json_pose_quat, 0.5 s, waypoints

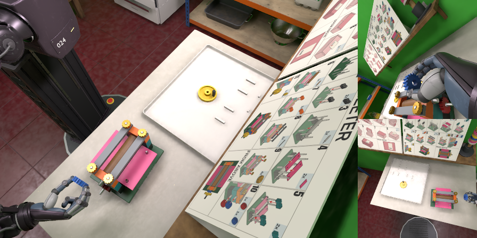R 403 -394 191, 18 98 -1, 97 -18 -17, 30, tips 12 17 104, 20 59 105, 5 59 105, -8 36 47, -18 35 42. Base. Camera 717 -426 802, -22 43 -88, 92 38 -4
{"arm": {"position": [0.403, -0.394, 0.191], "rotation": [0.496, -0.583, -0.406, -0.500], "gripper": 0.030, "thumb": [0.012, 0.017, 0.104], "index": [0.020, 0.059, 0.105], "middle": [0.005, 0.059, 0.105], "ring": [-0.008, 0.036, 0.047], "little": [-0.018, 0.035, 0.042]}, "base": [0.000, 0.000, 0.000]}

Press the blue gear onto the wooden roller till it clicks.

{"arm": {"position": [0.402, -0.400, 0.165], "gripper": 0.015, "thumb": [0.015, 0.046, 0.094], "index": [0.018, 0.043, 0.101], "middle": [0.005, 0.044, 0.100], "ring": [-0.009, 0.036, 0.047], "little": [-0.018, 0.035, 0.043]}}
